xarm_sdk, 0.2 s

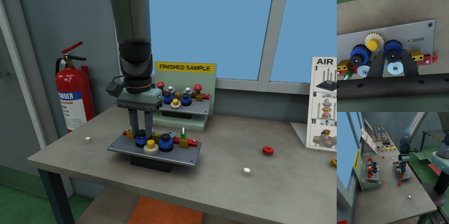R 505 75 92, 0 0 -100, 7 100 0, 31. Base. Camera 92 -137 345, 87 29 -39, 31 -95 -1
arm.set_servo_cartesian([505.1, 75.5, 92.1, -179.7, 0.0, 175.8])
arm.set_gripper_position(243)
base.move(0.0, 0.0, 0.0)

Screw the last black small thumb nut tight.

arm.set_servo_cartesian([505.0, 75.5, 92.1, -180.0, -0.1, 175.3])
base.move(0.0, -0.1, 0.0)
